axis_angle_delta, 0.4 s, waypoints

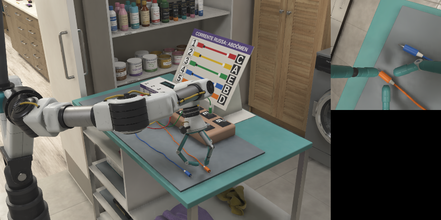R 553 -499 20, -4 -42 -91, 9 90 -42, 30, tips 0 -21 167, 19 11 167, -18 11 168. Base. Camera -175 -1384 832, 49 75 -44, 83 -56 -4

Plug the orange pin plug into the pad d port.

position: 1.3 -0.4 -2.3; rotation: 0.26 -0.56 -0.78 0.7; gripper: 2.9; thumb: 0.0 0.0 0.0; index: 0.0 0.0 0.0; middle: 0.0 0.0 0.0
base: 0.0 0.0 0.0
